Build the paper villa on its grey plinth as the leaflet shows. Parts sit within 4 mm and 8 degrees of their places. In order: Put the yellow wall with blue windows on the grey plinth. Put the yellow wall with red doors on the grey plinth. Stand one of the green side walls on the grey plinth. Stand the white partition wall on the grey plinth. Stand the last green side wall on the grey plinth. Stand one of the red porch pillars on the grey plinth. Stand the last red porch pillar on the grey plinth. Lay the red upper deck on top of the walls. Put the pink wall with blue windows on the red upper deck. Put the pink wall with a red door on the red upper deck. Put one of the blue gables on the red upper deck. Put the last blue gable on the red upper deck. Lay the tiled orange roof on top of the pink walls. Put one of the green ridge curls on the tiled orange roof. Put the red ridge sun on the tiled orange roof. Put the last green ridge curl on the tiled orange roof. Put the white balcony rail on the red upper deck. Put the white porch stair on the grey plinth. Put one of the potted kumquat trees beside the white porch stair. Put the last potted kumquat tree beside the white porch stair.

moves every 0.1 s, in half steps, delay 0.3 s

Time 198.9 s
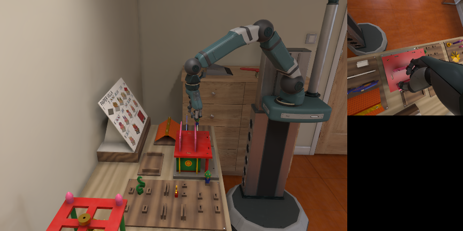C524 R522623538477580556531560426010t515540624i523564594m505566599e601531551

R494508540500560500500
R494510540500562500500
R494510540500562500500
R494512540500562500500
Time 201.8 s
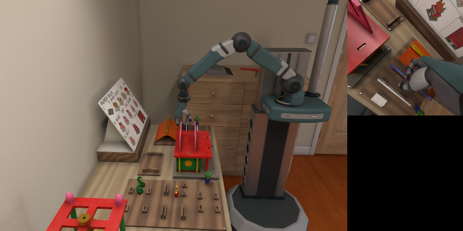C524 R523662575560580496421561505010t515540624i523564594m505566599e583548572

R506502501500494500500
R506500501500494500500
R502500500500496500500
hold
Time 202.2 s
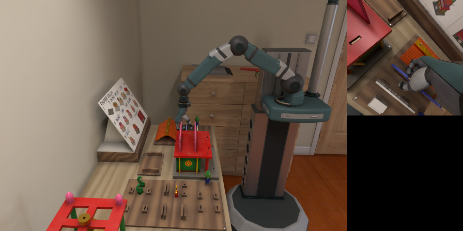C524 R523667575560580497420560504010t515540624i523564594m505566599e582550572

hold
Rt504519492
hold
Rt503516492
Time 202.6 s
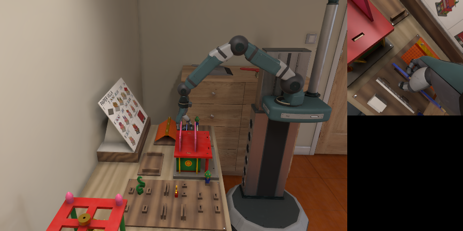C524 R524667575560580499420560502010t515540624i523564594m505566599e582550572

Rt502510494
Rt501509494
Rt502510494
hold
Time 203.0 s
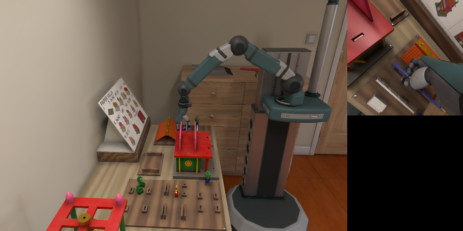C524 R524667575560580499420560502000t519557617i523564594m505567599e582550572

Rt502510494
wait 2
R502490500
R502480499
R500472500
R500466500
R500452500
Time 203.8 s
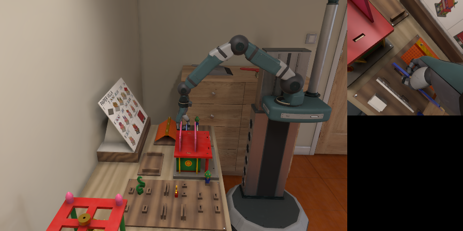C524 R524665575560580499420560502000t519558616i523565594m505567599e583549572

R500436498500498500500
R499420489500492500500
R495410478500486498500
R489410462500476498500
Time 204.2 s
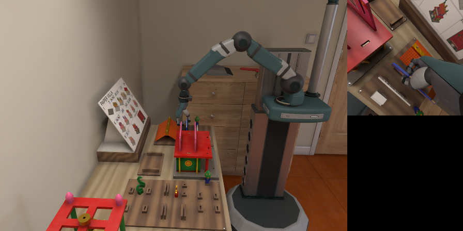C524 R524653575560580500420560501000t519558616i523565594m505567599e587543572

R488416450500466500500
R487426437500458500500
R486436431500454498500
R487446429500454498500
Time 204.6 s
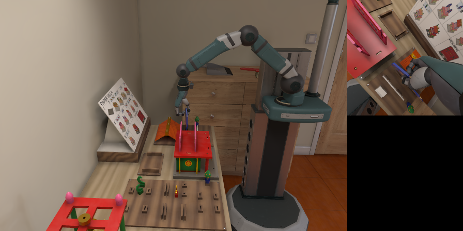C524 R522636568559580510421560487000t519558616i523565594m505567599e593537567

R487454427500454500500
R489462427500454500500
R491466428500454498500
R494472426500454498500
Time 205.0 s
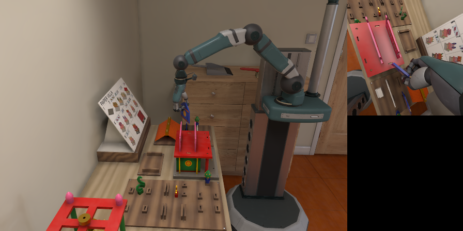C524 R519623553552580530430560461000t519558616i523565594m505567599e594536560

R496476427500454500500
R496478425500454500500
R498482425500454500500
R498488425500454500500
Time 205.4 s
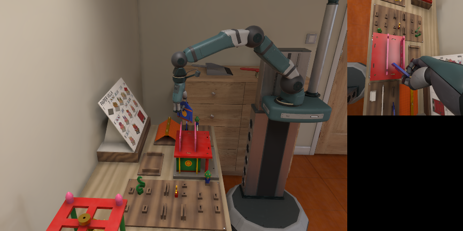C524 R517617537539580546449560439000t519558616i523565594m505567599e593538552

R500490426500454500500
R502494426500454500500
R503500429500456500500
R503510437500462500500
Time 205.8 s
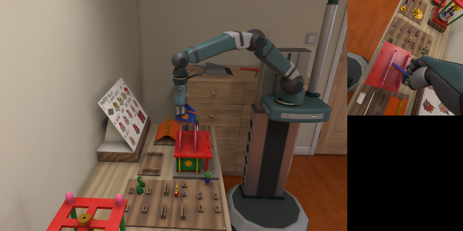C524 R516614521521580557473560425000t519558616i523565594m505567599e592541544

R502516449500470500500
R502520468500480500500
R502518484500490500500
R501512494
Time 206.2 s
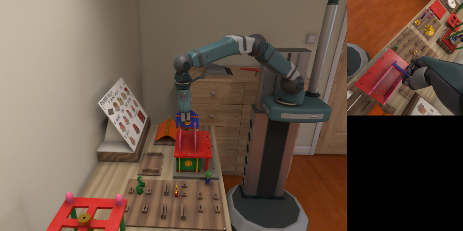C524 R516615508503580560496560420000t519558616i523565594m505567599e592545536

hold
hold
hold
R502508499500502502500
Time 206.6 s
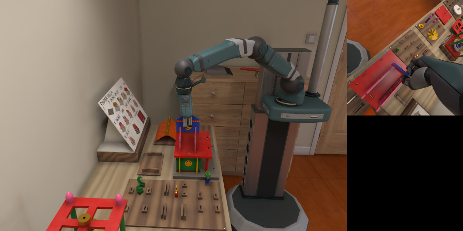C524 R516618505501580560500560420000t519558616i523565594m505567599e591547535

R503516497500504502500
R501518496500504500500
R500518498
R500514500500502500500
R500510500
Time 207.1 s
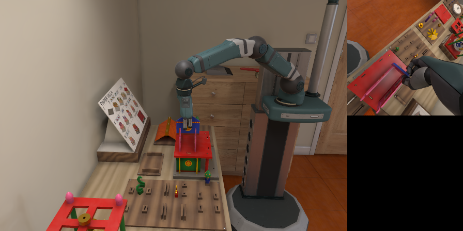C524 R516620505502580560498560420000t519558616i523565594m505567599e591547535

R500506500
hold
hold
hold
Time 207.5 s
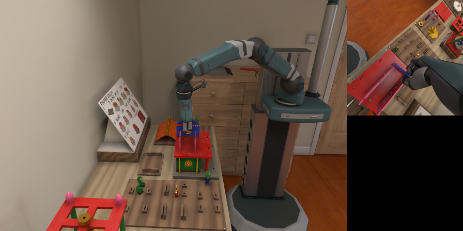C524 R516623505502580560497560420000t519558616i523565594m505567599e591548535

R500512500
R500524500
R500532500
R500532500
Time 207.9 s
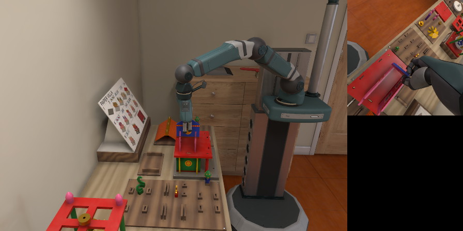C524 R516624505502580560497560420000t519558616i523565594m505567599e591548535

R500526500
R500516500
R500508500
hold
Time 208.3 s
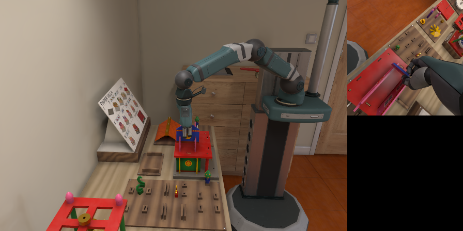C524 R516631505502580560497560420000t519558616i523565594m505567599e590549534

hold
hold
R500510500
R500522500
R500528500500498500500
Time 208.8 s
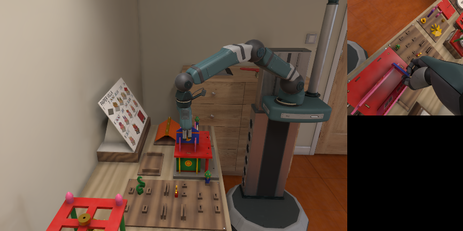C524 R516632505502580560497560420000t519558616i523565594m505567599e589550534

R500524500
R500514500
hold
hold
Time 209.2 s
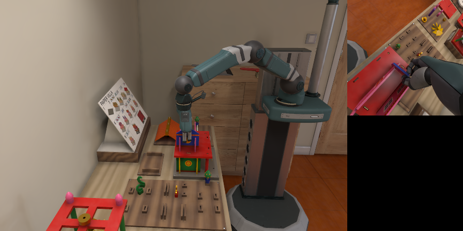C524 R516636505502580560498560420000t519558616i523565594m505567599e588551534

hold
R500502500t500499500i500499500m500499500
R500506500
R500508500t500499500
R500508500
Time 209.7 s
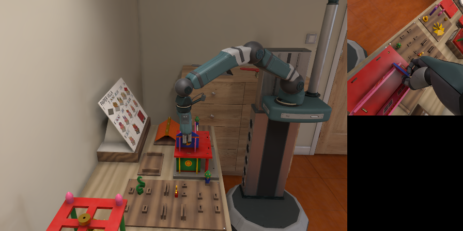C524 R516638505502580560498560420000t518556617i523565594m505567598e588552533

hold
hold
hold
Rt500496502
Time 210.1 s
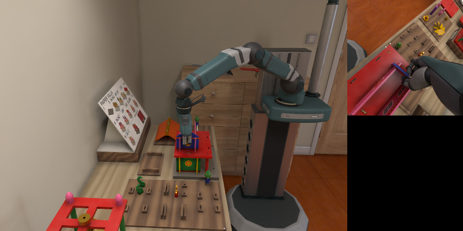C524 R516639505502580560498560420000t518555617i523564594m505567598e588552533

hold
Rt500496502
Rt499496502
Rt499496502
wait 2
Rt500499500
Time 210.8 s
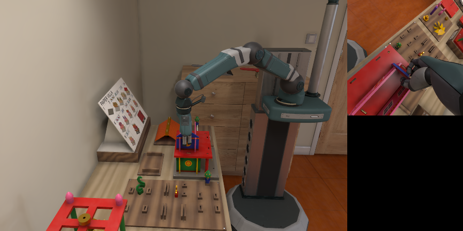C524 R516639505502580560498560420001t518549620i523564594m505566598e588552533

Rt500499500
Rt500499500
Rt500499500
Rt500499500
Rt498495503
R501492496
R500480492t499496502
R500460494t500498501
R500444498t500498501
R500436500
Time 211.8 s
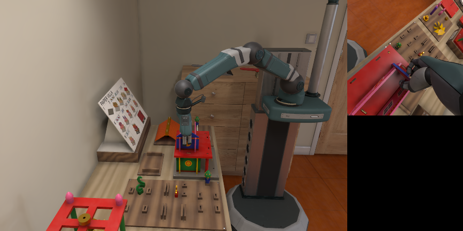C524 R516638504502580560498560420008t516542623i523564594m505566598e588552533

R500440500
R500458508500504500500
R497478520500510500500
R494492540500518498500
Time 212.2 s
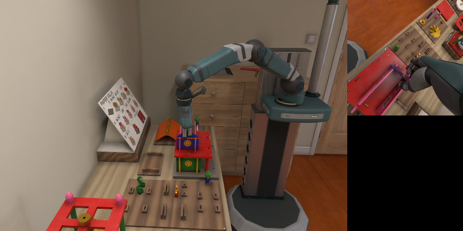C524 R516626504501580560498560420010t516540624i523564594m505566598e590548534

R491502560500526498500
R490508582500534500500
R490510597500540500500
R493512603500544500500
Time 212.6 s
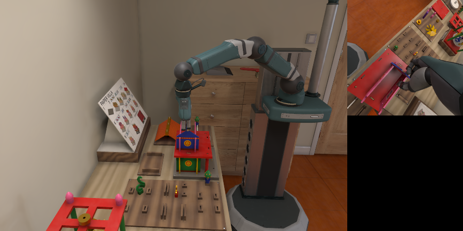C524 R515621510508580560490560421010t516540624i523564594m505566598e590546538

R495514604500544500500
R497514604500546500500
R499516603500546500500
R503518604500544500500
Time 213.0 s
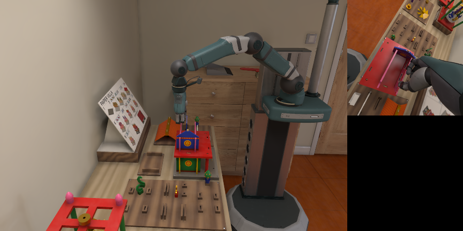C524 R514624531526580555466560428010t516540624i523564594m505566598e590542549

R505520604500544500500
R507522605500546500500
R511522604500546500500
R514524602500546500500
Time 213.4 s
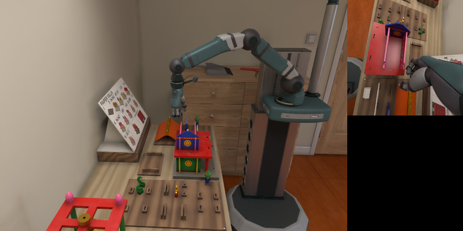C524 R515628553543580543444560443010t516540624i523564594m505566598e590540560

R515528603500546502500
R516532601500546502500
R521536598500544500500
R522542594500542500500
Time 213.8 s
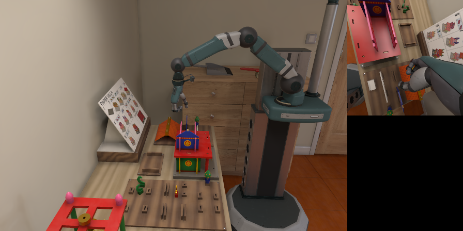C524 R518633575555580525428560467010t516540624i523564594m505566598e590540571

R524548586500540500500
R520550569500532500500
R515550549500524500500
R508540527500514502500
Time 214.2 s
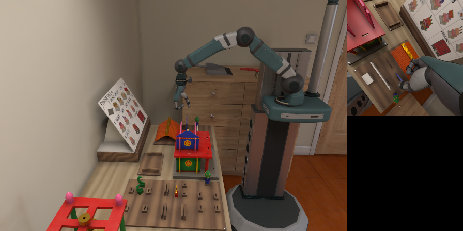C524 R523643598560580503420560496010t516540624i523564594m505566598e590542582

R503528511
R501514502500500500500
R500504500500500500500
hold
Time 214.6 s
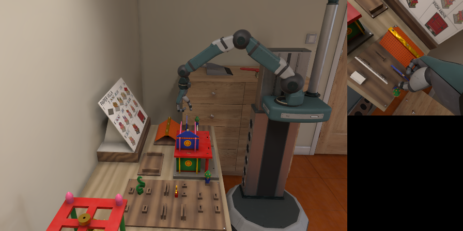C524 R525652605560580496420560505010t516540624i523564594m505566598e588545586

hold
R500514500
R500528500
R500542500
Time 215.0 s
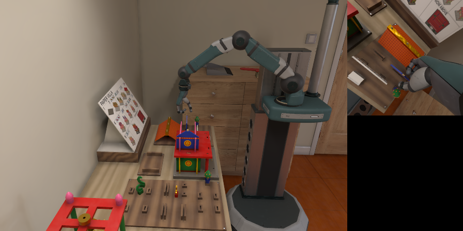C524 R525652605560580496420560505010t516540624i523564594m505566598e588546586

R500550498
R499552498
R500548500
R502530500500498502500
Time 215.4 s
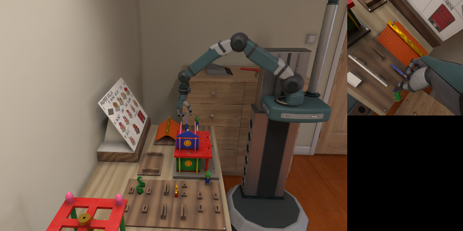C524 R525661605560580496420560505010t516540624i523564594m505566598e585550587

R506512500500496502500
R506504500500494500500
R506502500500492500500
R502500500
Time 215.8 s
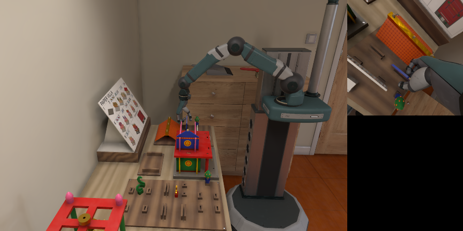C524 R525668605560580497420560504010t516540624i523564594m505566598e583553588

hold
hold
Rt503515494
Rt504519492
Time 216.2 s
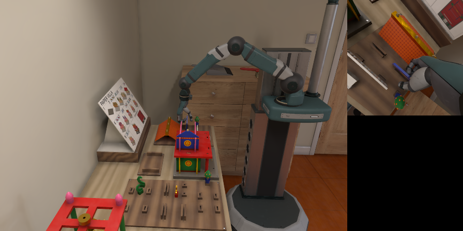C524 R526668605560580499420560501010t516540624i523564594m505566598e584553588

Rt503517492
Rt503515492
Rt502512493
Rt502511493
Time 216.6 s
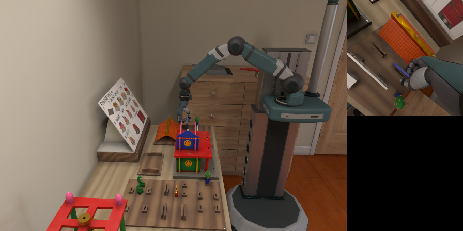C524 R526668605560580499420560501000t518555618i523565594m505567598e584553588

Rt501509494
Rt501508495
Rt501507495
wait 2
R502490500
R502480500
R502470500
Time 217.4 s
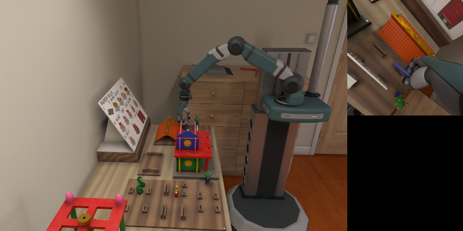C524 R526668605560580499420560502000t519558616i523565593m505568598e584553588

R500464498
R500452494500496500500
R498436485500490500500
R494422467500478498500t501506496
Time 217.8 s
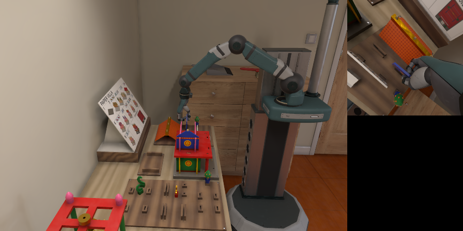C524 R526663605560580499420560501000t519558616i523565593m505568598e586550587

R489418452500466498500
R486424439500458498500
R486432433500454498500
R486440431500452500500
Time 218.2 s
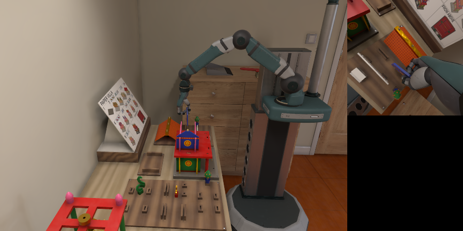C524 R525646599559580509421560489000t519558616i523565593m505568598e590542582

R489448429500452500500t501507495
R491454430500452498500
R493458430500454498500
R495462431500454500500
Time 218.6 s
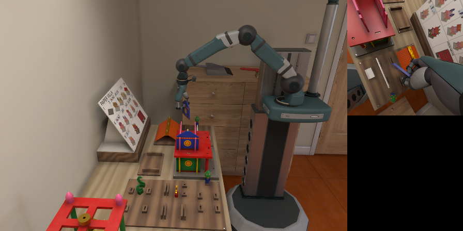C524 R522634586553580527428560465000t519557616i523565593m505568598e593537573

R495462431500452500500
R495464431500452500500
R497468429500454500500
R499470430500454500500
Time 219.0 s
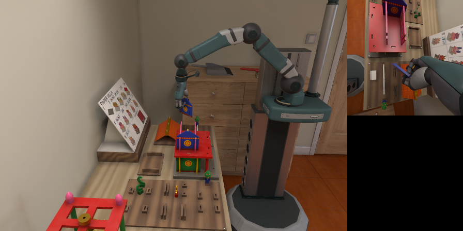C524 R520625571541580544445560441000t519557616i523565593m505567598e595534565

R501470432500452498500
R502474433500454498500
R502478435500456500500
R503482445500462500500
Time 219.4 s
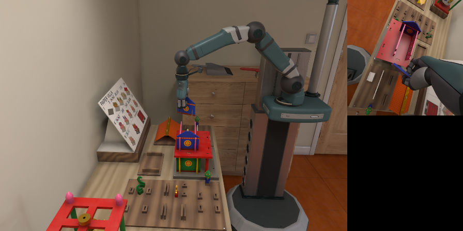C524 R519617555520580557474560425000t519557616i523565593m505567598e597533558

R502490457500470500500
R501506473500482500500
R501518486500492500500
R501524494500496500500
